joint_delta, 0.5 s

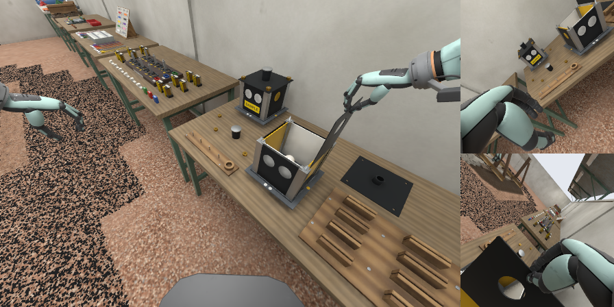R joints 75 93 -52 104 134 -64 0, 500 -287 1163, 13 12 -98, 68 71 17, 0, tips 13 36 103, 17 43 104, 4 43 105. L joints 62 111 -53 103 144 -65 -11, 438 425 1122, 0 0 -100, -82 57 0, 34, tips 13 -16 104, 18 -63 106, 3 -62 105. Torso joints 268. Base. Head 2 42. Camera 128 3 1394, 67 2 -74, 3 -100 0

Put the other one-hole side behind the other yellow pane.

R483501498509485522493500t505536474i498474483m501484490 L500500500500500500500501t500500500i500500500m500500500 B500500500 E501500
